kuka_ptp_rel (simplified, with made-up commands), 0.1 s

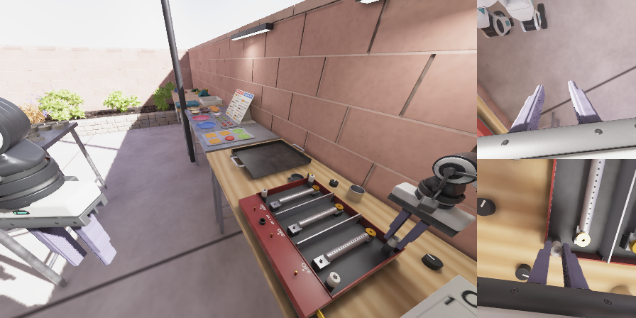R joints 86 80 -90 96 -91 86 -94, 420 -476 931, 1 1 -100, 94 35 1, 20. L joints 115 68 -94 128 -71 99 -118, 330 270 1065, 0 0 -100, 0 100 0, 47. Torso joints 389. Base. Camera 160 -3 1381, 85 -3 -52, -3 -100 0

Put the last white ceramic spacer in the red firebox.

R: PTP_REL {A1 -0.11, A2 -0.06, A3 -0.06, A4 -0.12, A5 -0.01, A6 -0.15, A7 -0.06}
R: GRIP(0.4)
L: PTP_REL {A1 -0.01, A2 -0.08, A3 -0.01, A4 -0.05, A5 0.00, A6 -0.01, A7 0.02}
